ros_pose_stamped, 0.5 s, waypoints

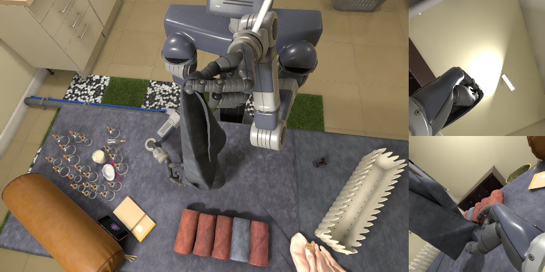R 446 -169 130, 7 99 -8, 100 -7 0, 50, tips 15 2 124, 15 91 125, 7 43 74, -10 41 66, -22 39 60. L 467 -47 872, 55 -79 28, -82 -57 0, 0, tips 11 -46 123, 21 -47 124, 6 -45 63, -10 -43 56, -22 -42 51. Camera 653 18 1135, -38 -13 -92, -16 99 -7
right_pose: {position: {x: 0.4463, y: -0.1693, z: 0.1299}, orientation: {x: -0.539, y: -0.501, z: -0.496, w: 0.461}}
right_gripper: {position: 0.0499}
right_thumb: {thumb_x: 0.0148, thumb_y: 0.0022, thumb_z: 0.1242}
right_index: {index_x: 0.0149, index_y: 0.0909, index_z: 0.1254}
right_middle: {middle_x: 0.0067, middle_y: 0.0433, middle_z: 0.0741}
right_ring: {ring_x: -0.0097, ring_y: 0.0406, ring_z: 0.0659}
right_little: {little_x: -0.0215, little_y: 0.0394, little_z: 0.0597}
left_pose: {position: {x: 0.4666, y: -0.0469, z: 0.8724}, orientation: {x: 0.534, y: -0.277, z: 0.708, w: 0.369}}
left_gripper: {position: 0.0000}
left_thumb: {thumb_x: 0.0105, thumb_y: -0.0459, thumb_z: 0.1228}
left_index: {index_x: 0.0206, index_y: -0.0468, index_z: 0.1243}
left_middle: {middle_x: 0.0063, middle_y: -0.0447, middle_z: 0.0630}
left_ring: {ring_x: -0.0103, ring_y: -0.0429, ring_z: 0.0557}
left_little: {little_x: -0.0220, little_y: -0.0420, little_z: 0.0507}

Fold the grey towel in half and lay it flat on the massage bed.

right_pose: {position: {x: 0.4473, y: -0.1476, z: 0.1318}, orientation: {x: -0.539, y: -0.501, z: -0.496, w: 0.461}}
right_gripper: {position: 0.0392}
right_thumb: {thumb_x: 0.0148, thumb_y: 0.0092, thumb_z: 0.1242}
right_index: {index_x: 0.0149, index_y: 0.0812, index_z: 0.1255}
right_middle: {middle_x: 0.0057, middle_y: 0.0433, middle_z: 0.0741}
right_ring: {ring_x: -0.0097, ring_y: 0.0396, ring_z: 0.0659}
right_little: {little_x: -0.0212, little_y: 0.0395, little_z: 0.0588}
left_pose: {position: {x: 0.4665, y: -0.0469, z: 0.8727}, orientation: {x: 0.534, y: -0.277, z: 0.708, w: 0.369}}
left_thumb: {thumb_x: 0.0163, thumb_y: -0.0575, thumb_z: 0.1186}
left_index: {index_x: 0.0194, index_y: -0.0355, index_z: 0.1189}
left_middle: {middle_x: 0.0063, middle_y: -0.0445, middle_z: 0.0632}
left_ring: {ring_x: -0.0105, ring_y: -0.0425, ring_z: 0.0559}
left_little: {little_x: -0.0214, little_y: -0.0413, little_z: 0.0512}
